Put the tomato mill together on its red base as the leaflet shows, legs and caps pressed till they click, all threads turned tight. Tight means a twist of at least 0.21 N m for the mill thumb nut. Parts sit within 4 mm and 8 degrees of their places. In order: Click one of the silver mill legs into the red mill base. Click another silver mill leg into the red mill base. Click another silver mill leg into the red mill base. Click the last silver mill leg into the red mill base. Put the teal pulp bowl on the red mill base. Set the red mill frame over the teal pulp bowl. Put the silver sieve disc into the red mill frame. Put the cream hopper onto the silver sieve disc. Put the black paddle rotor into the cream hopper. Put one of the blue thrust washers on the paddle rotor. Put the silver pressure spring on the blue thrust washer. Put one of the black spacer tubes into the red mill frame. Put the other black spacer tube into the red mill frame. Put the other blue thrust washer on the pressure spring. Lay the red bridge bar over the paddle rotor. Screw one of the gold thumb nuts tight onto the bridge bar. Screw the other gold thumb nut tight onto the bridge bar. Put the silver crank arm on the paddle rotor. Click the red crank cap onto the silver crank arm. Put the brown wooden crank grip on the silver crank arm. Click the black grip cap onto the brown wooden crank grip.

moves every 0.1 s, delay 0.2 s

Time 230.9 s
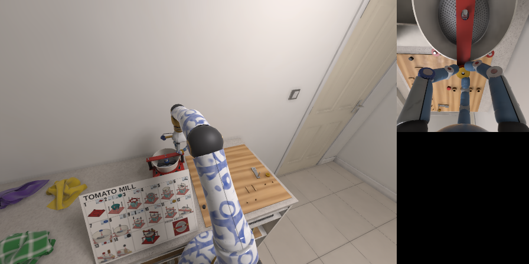C535 R478637396500600501526499596019t500483644i517502645m489514644e507561320

R501500500500495500500
Rt501525485i461495473m525471475
hold
Rt501524485i461496474
R502500500500503500500t501524485m525470475
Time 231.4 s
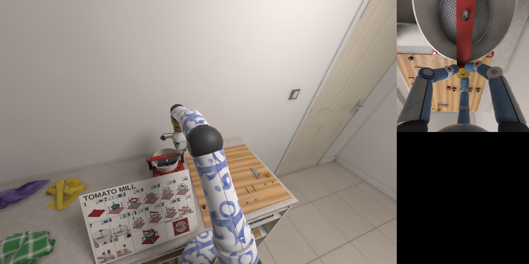C535 R478637396500600501518499598019t500483644i516504645m486513645e507561320

R502500500500506500500
R502500500499509500500t501524485i461497473
R502500500499510500500t501524485m524469474
R502500501500510500500t501524485i460498473
R502500500500509500500t501525485m525468474
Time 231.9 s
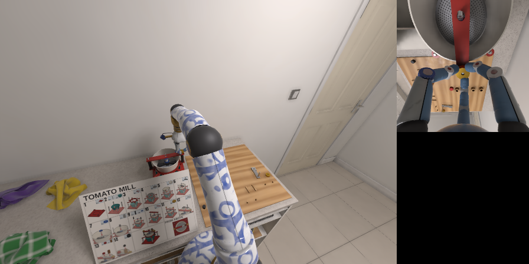C535 R478637396500600500528499596019t500483644i516504645m486512645e507561320

R502500500500508500500t501525485m526469473
R502500500500506500500t501525484m528469472
R502500500500504500500t501525484m528470472
R503500500500504500500t501525484
R503500500500504500500t501525485i462495473m529471472
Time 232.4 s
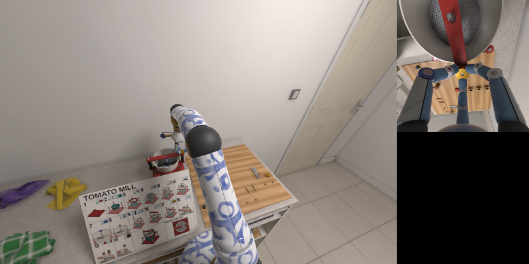C535 R478637396501600501539499592019t500483644i514507645m483510645e506561320

R503500500500504500500t501525484
R503500500499504501500
R503500500499504501500
R501500500500500500500
hold
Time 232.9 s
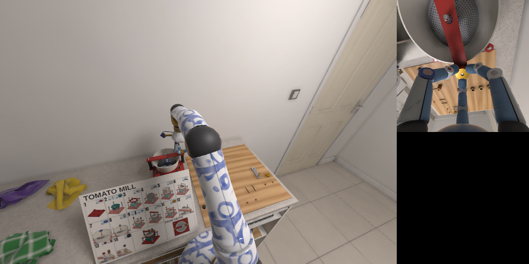C535 R478637396500600500543500590019t500483644i514507645m482509645e506561320

hold
Rt501525485i463495474m531472471
hold
Rt501522487i467491476m528475476
R502499500t500509496i486496493m513489493
Rt500499500i500501500m500500501
R501499500i500501500m499500500
R501499500t500499500i500502500m498500500
R501495500t500499499i500502499m498500499
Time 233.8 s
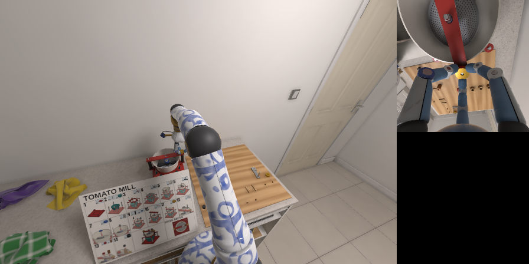C535 R478637396500600501542499591023t500481645i516507645m481510646e506561320

R502489500t500496500i503504500m496501500
R508486499500499500500t500493501i507506500m496503500
R518487498500497500500t500494502i507505501m497503501
R534493498500493500500
R549500497500489500500
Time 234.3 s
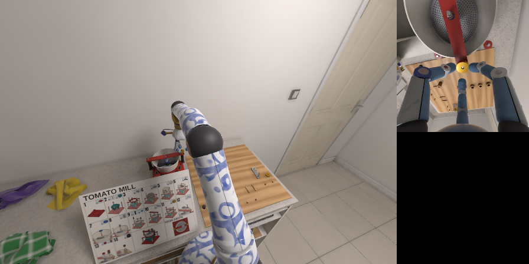C535 R482632396500600501541499591036t500474646i522512646m476512646e508559319

R558507497500486500500t500499500m500501500
R562512496500484500500
R564515496500482500500
R565515496500480499500
R564515497501478499500
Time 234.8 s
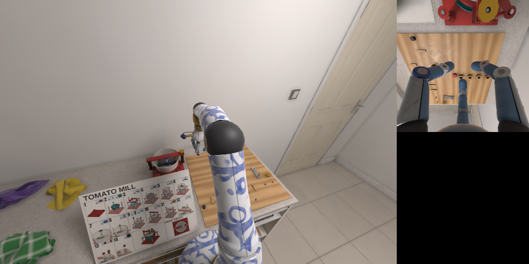C535 R512636394499600501516499599039t500472646i523513646m476514646e521554315

R563516497501477500500
R563517497500477500500
R564519496500477499500
R563520497500477499500
R562520497501477499500
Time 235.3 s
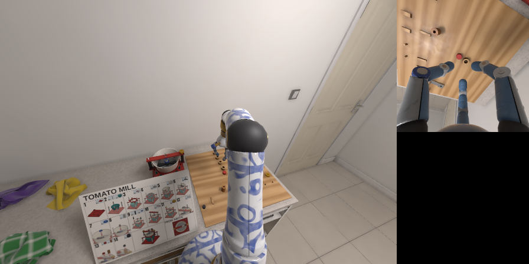C535 R546645392500600500474500597039t500472646i523513646m476514646e534554316

R562522497501477500500
R562522497501478500500
R562522497501479499500
R562522497501480499500
R562522497501482499500
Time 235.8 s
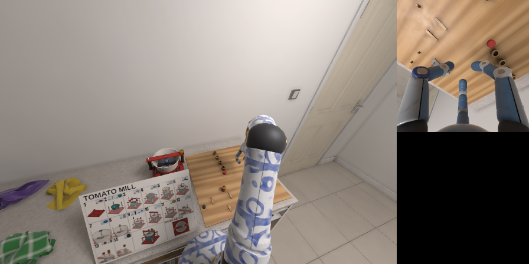C535 R579657391499600500438500578039t500472646i523513646m476514646e550561322

R562523497501484499500
R558526497501486499500
R553530497501489499500
R539531498501492500500
R524528500
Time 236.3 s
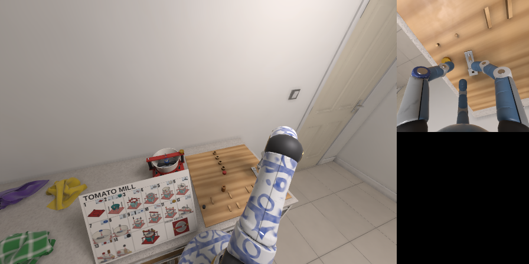C535 R610670389499600500418500558039t500472646i523514646m476514646e569575327

R510518500501498499500
R503507500
R500501500
hold
hold
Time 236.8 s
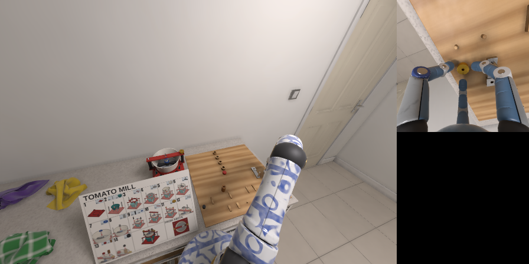C535 R617679389500600500416499554039t500472646i523514646m476514646e574582328

hold
R499499500
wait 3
R500506503
R500512505499500500500
R500513504
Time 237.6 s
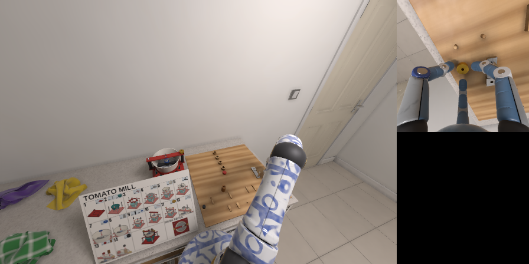C535 R617679389500600500416500554039t500472646i523514646m476514646e574582329

R500510502
R500506500
hold
hold
Rt500501500i499499500m502499500
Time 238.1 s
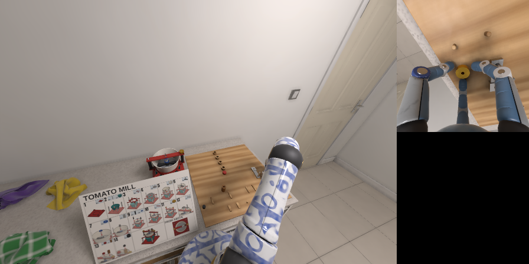C535 R617684390500600499416500554039t500472646i523513646m476514646e575586330

Rt500507500i497498500m504498500
Rt500506501i497498501
Ri497498500m504498500
R499500500t500504500i496498500m504498500
Ri496498500m504498500
Rt500512495i486492494m513492494
Rt500520490i476486485m524486485
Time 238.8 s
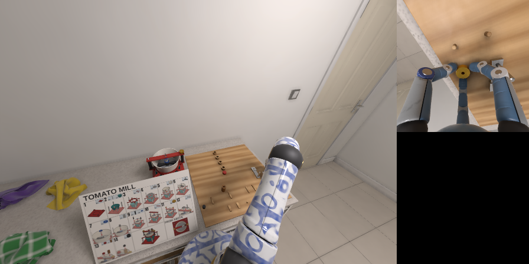C535 R617684390500600499416500554026t500480647i519511646m482511646e574585330

R500499500t500518491i479488487m521488487
R500493500t500515492i482489489m518489489
R498485500t500514493i482490490m516490490
R491474499500498500500i483490490m516491491
R481466498500496500500t500513494
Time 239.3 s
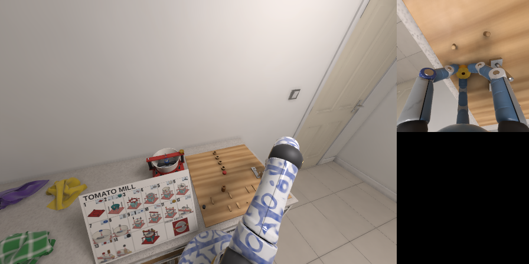C535 R617682390500600500416500554021t500482646i517509646m484509645e574584329

R467464498500493500500
R455468498500490500500
R445474498500486500500
R439479497499483500500i484491491m515492492
R436481497499481500500
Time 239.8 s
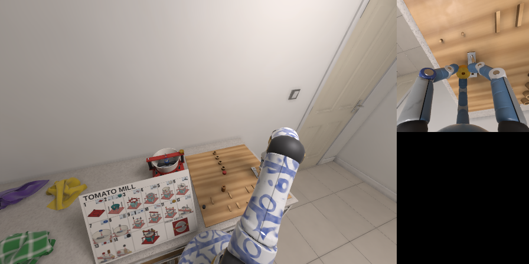C535 R601666389500600501410500544021t500482646i517509646m484509645e563568323

R436482497499480500500
R436482496499478500500
R436482496500477500500
R437482497500476501500
R437482497499475501500
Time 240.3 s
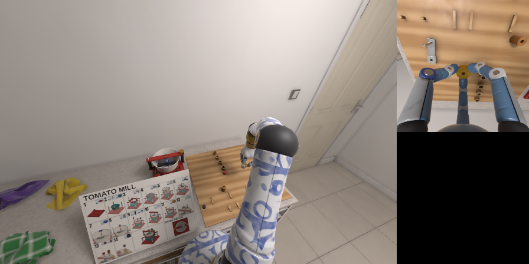C535 R568656388501600500400501509021t500482646i517510646m484510645e548556316

R437482497499474501500
R437482497500474500500
R437482497500474500500
R437482497499473501500
R437482497500474501500
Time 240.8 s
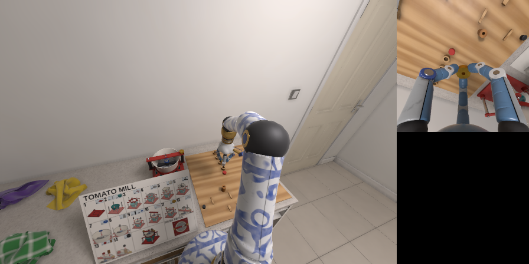C535 R534647386501600501407501463021t500482646i517510646m484510645e537551311

R437482497500474501500
R437481497500474500500t500512494m514492492
R438482498500474500500
R438483497500475501500
R438484497500476501500t500513494
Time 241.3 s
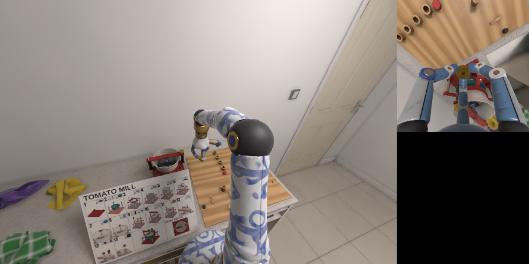C535 R500637385501600500435501424021t500482646i517509646m484510645e529552312

R436487497500477501500
R436491497500478501500
R436494497500479501500
R436496498500481501500
R437500498500483501500
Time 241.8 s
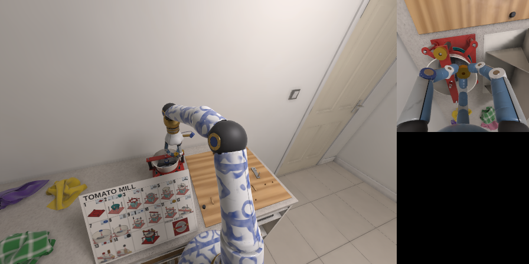C535 R466630383501600500473500404021t500482646i517510646m484510645e516559321

R441503498500486501500
R452504498501490501500
R466504499501493501500
R482502500
hold
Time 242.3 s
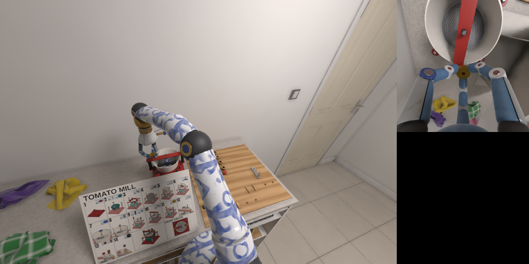C535 R437631382501600500499500400021t500482646i517510646m484510645e497573328

R500499500
hold
hold
hold
R500504502
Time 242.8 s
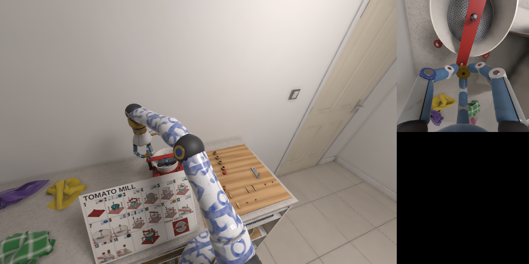C535 R434631382500600500501500400021t500482646i517510646m484510645e496574328

R500508503
R500509503
R500507501
R500506500
R501505500
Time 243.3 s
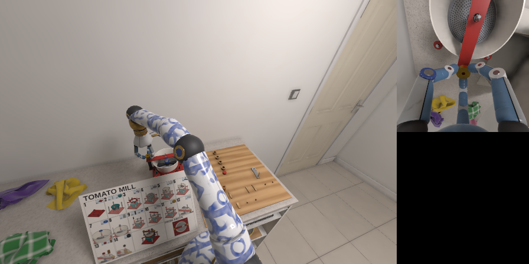C535 R433635383500600500501500400021t500482646i517510646m484510645e496575329

R501504500
Rt500514493i482490489m515491492
Rt500515493i481489489m517491492
Rt500516492i480489488m518491491
Ri480488488m519490490
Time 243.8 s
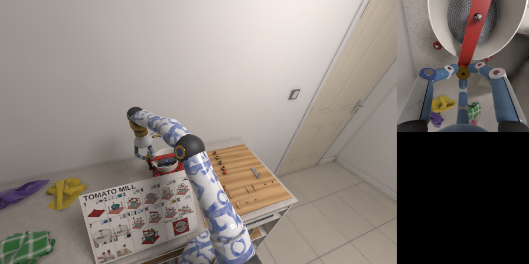C535 R434636383500600501501501400020t500482646i517509645m484509645e496575329

hold
R500502500m518490490
R500501501
R501501501
R501500500
R501499498
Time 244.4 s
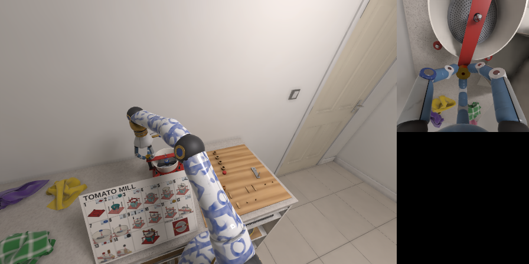C535 R434635383500600500501500400020t500482646i517509645m484509645e496575329

R501499499
R500498500
R498498500
R498499500m518491491
R499501500
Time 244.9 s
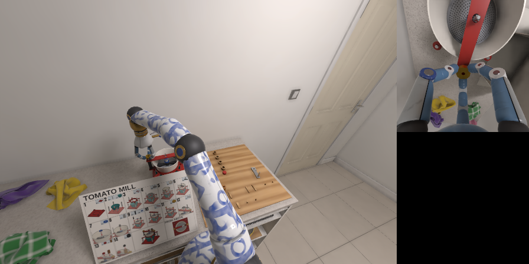C535 R434635383500600500501500400020t500482646i517509645m484509645e496575329

R500502500
hold
R500501500i481489489m517491491
R500501500t500515492i482489489
R501502500
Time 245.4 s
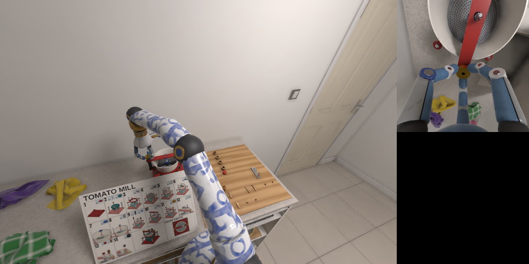C535 R433635383500600500501500400021t500482646i517509645m484510645e495575329

Rt500514493i482490490m516492492
R500501500
R500501500i481489489m517491491
R500501500
R500501500
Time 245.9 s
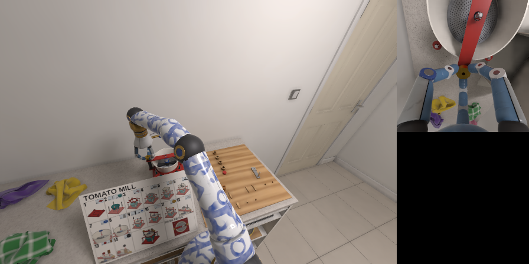C535 R433636383500600500501500400021t500483645i517510645m484510646e496575329

R500501500500500499500
R500502500
Ri482489489
R501501500
R501502500
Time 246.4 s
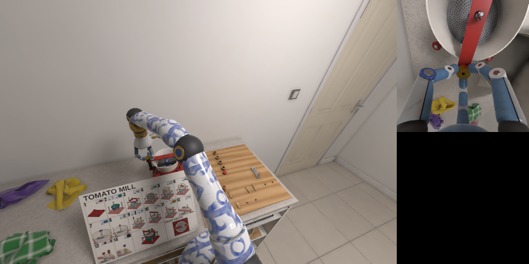C535 R433637383501600500501500400021t500483646i516510645m484510646e495576330

R501502500
R500503500
R500502500
hold
R500501500500500499500
hold
R500500500500500500500
hold
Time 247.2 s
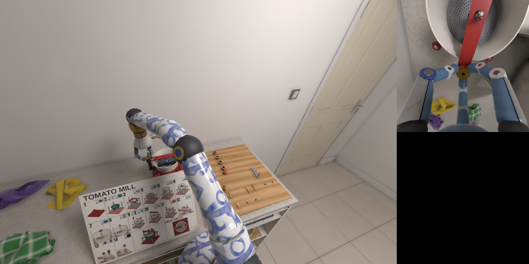C535 R433637383502600501501501400021t500483645i517510645m484510646e495576329

hold
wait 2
R500500500500509500500
R500500500500520500500
R501500500500537500500
R501500500500551500500
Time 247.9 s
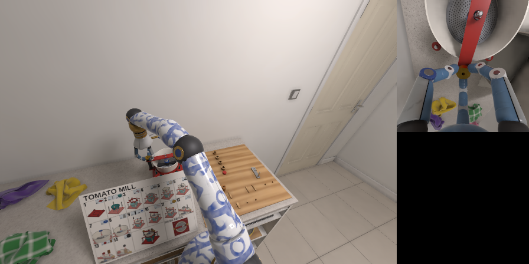C535 R433637383501600501492501400021t500483646i517509645m484510646e495576329

R501500500500558499500
R501501499499560499500
R501501499499561499500
R501501499499560499500
R501501499500560499500
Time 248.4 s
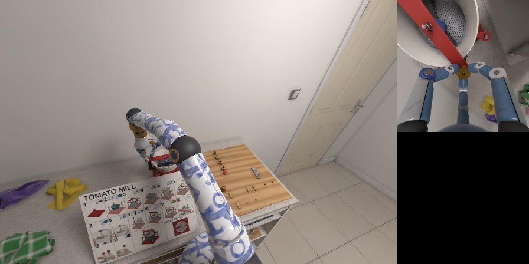C535 R433637383501600500414501450021t500483645i517509645m484510646e492574326

R501501499500560499500
R500501498499560499500
R500501499499560499500
R500501499500560499500
R500501499500560499500
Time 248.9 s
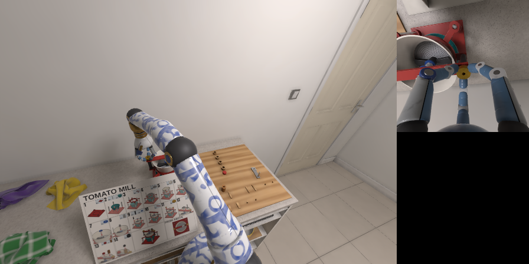C535 R433637382501600499416501555021t500483645i517509645m485510646e489574324

R499501499500560500500
R499502499500560500500
R499502499499560499500
R499502500499560499500
R499502500500560499500
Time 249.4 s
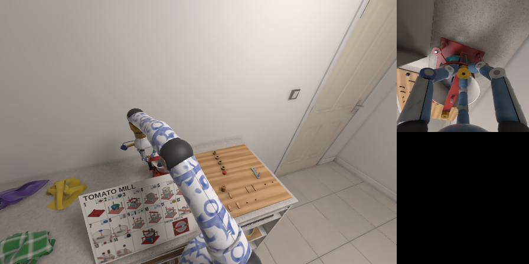C535 R433637382500600500511500599021t500483645i517509645m485510645e486573321

R499502500500560499500t501515493i480490489m517490490
R499502501500560499500
R499502501500560499500
R500502502500560499500
R500502502500560499500
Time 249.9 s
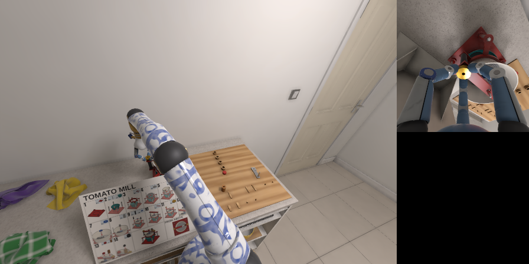C535 R433637382501600500594499535020t500483646i517509645m485510645e483573318

R500502502500560499500
R501502502500556499500
R501502502500536500500
R501502502500514500500
hold
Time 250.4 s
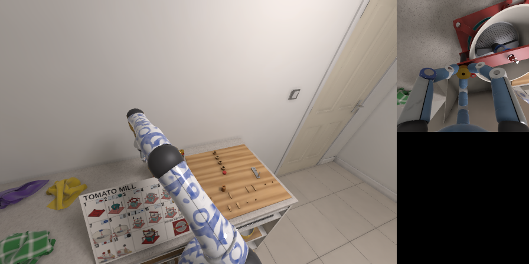C535 R433637382500600501578500438020t500483646i517510645m484510645e480574316

hold
R500500500500500500500
hold
hold
hold
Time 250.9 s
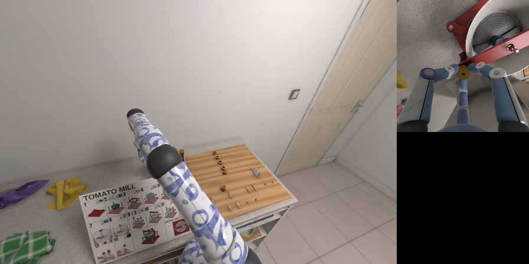C535 R433636382500600501574500433020t500483646i517510645m484510645e480574315

R500500500
hold
Rt501514493i481490490
hold
Rt501513493i482490490m516491491
R501501501500499500500t500507497i491495496m508496496
R501502501500497500500t500499500i499500500m500500501
R501503501500493500500i501500500m499500500
R501503501500489500500t500499500i501501500m499500500
R501502501500480500500t500498500i502501500m499501499
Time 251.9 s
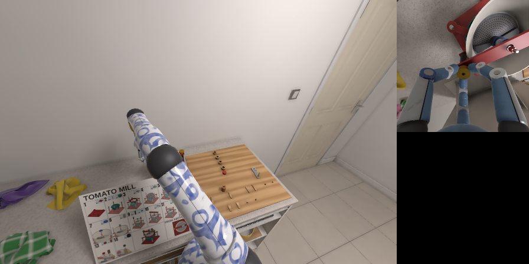C535 R433637382500600501576500435023t500481646i517511645m483510646e480574316

R501500501500469500500t500497500i503501500m499502499
R501499500500457500500t500497500i504501500m498502499
R500499500500447501500i504501500m499501500
R500499499500442501500t500498500
R500499500501441501500t500498500i500500501m499500501
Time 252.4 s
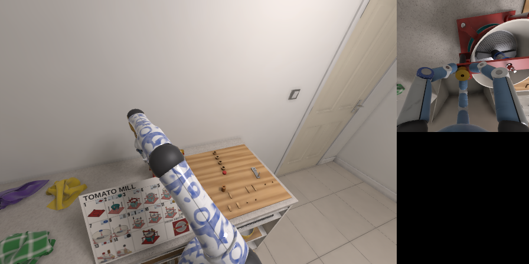C535 R433637382501600500599499486030t500478646i521512645m480512645e482574317

R500499500501440501500t500498501i500500501m498500501
R500499499500440500500t500498501
R500499499500440500500
R500499500500440500500t500499500
R501499500500441501500m499501500
